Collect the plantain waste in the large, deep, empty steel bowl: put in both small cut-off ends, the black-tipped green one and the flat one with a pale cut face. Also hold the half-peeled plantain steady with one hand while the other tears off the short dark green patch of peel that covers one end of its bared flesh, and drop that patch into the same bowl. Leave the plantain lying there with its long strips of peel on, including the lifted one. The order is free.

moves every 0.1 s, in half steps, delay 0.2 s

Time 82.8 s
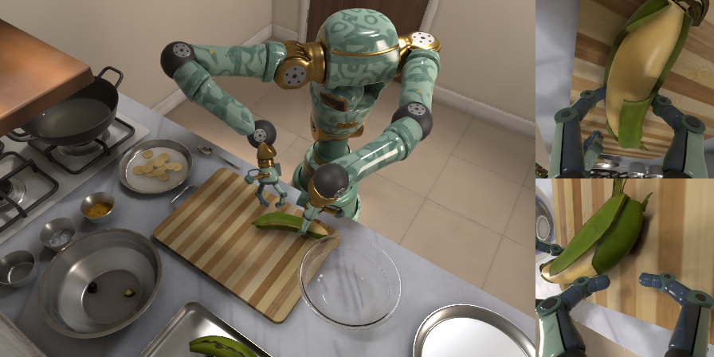C550 R507693394515574434427553543022t500483584i500516585e452640455 L523693383477597507473500404030t500523596i500482597e581649421

R502506490
R498508496
R496506502
R492504506
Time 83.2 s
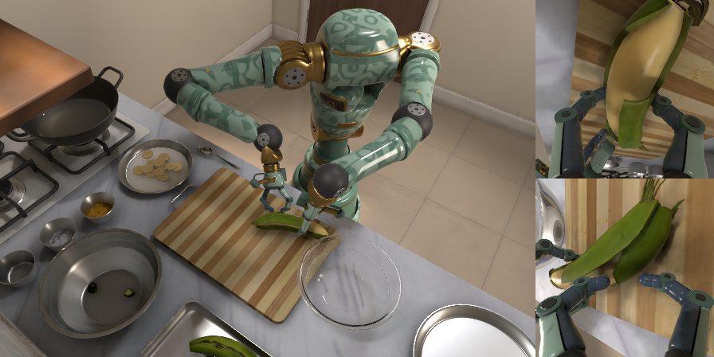C550 R509693390515573433427554542022t500483584i500516585e452653455 L523693383477597507473500404030t500523596i500482597e581649421

R490504506
R492504506e500470502
R492504506
R492502504
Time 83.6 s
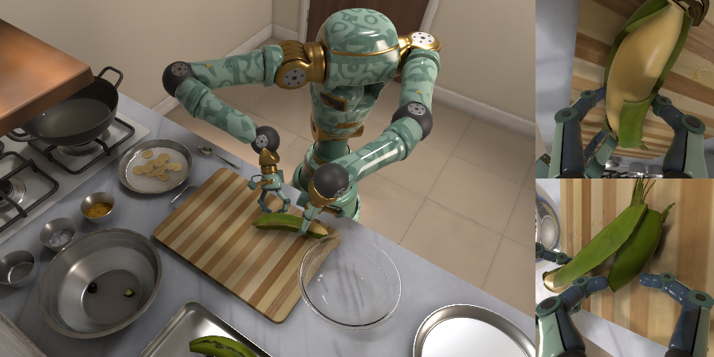C550 R507694391515573433427554542022t500483584i500516585e452645455 L523693383477597507473500404030t500523596i500482597e581649422

R492502504
R490504506t500503500
R490504506 L504498504
R492504506t500506499
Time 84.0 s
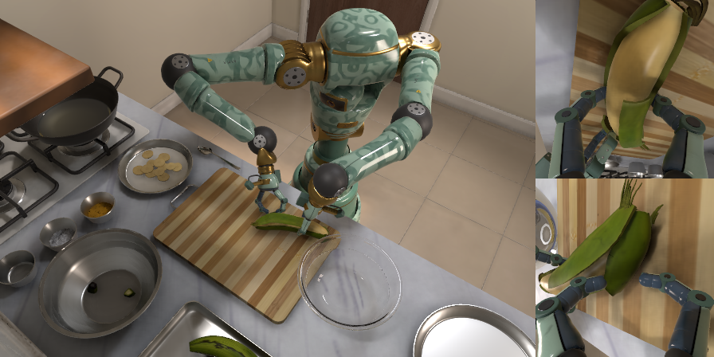C550 R505695391515573433427554542025t500480585i500516585e452640455 L522693384477597507473500404030t500523596i500482597e581649422

R492504504
R494500504
R498498506t500500499
R500498506t500499500
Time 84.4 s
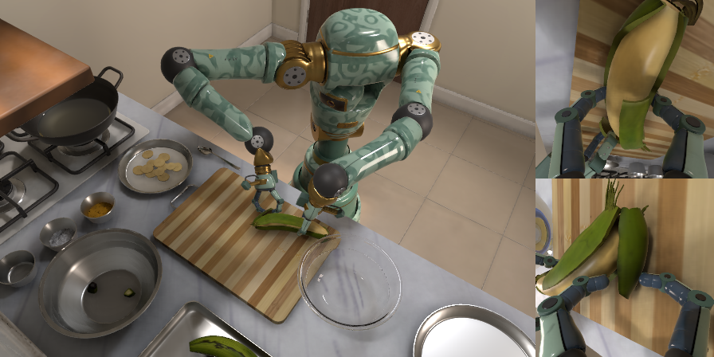C550 R503696392515573433427554542020t500485584i500516585e452637456 L523693383477597507473500404030t500523596i500482597e581649421

Rt500498500
Li500539465
hold
hold
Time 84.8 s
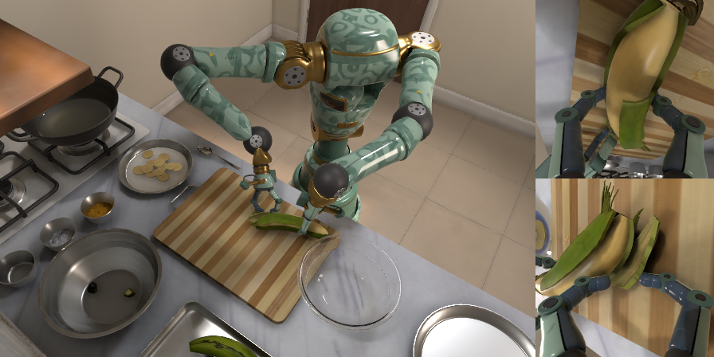C550 R503696392515573433427554542021t500483584i500516585e452637456 L523693384477597507473500404030t500523596i500482597e582649421

hold
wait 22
R500498502502502500500i500501499
R502494502512508498500t500493501i500507500 L502498502500494500500
R502490502522516498500i500507500 L502498500500486500500
